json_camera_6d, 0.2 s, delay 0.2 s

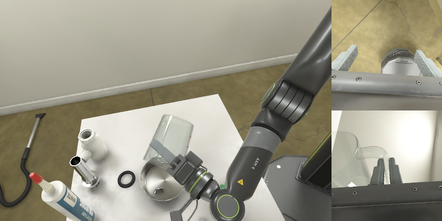R -23 89 515, -72 -55 43, -27 -35 -90, 9. L 550 507 188, 9 68 73, -81 -37 45, 110. Camera 640, -9 -68 -73
{"right": {"position": [-0.023, 0.089, 0.515], "rotation": [-0.645, 0.758, -0.103, -0.265, -0.348, -0.899], "gripper": 0.009}, "left": {"position": [0.550, 0.507, 0.188], "rotation": [-0.574, 0.634, -0.519, -0.814, -0.368, 0.450], "gripper": 0.110}}

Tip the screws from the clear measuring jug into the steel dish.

{"right": {"position": [-0.024, 0.091, 0.513], "rotation": [-0.642, 0.761, -0.091, -0.268, -0.334, -0.904], "gripper": 0.000}, "left": {"position": [0.550, 0.507, 0.188], "rotation": [-0.574, 0.633, -0.520, -0.814, -0.369, 0.449], "gripper": 0.110}}
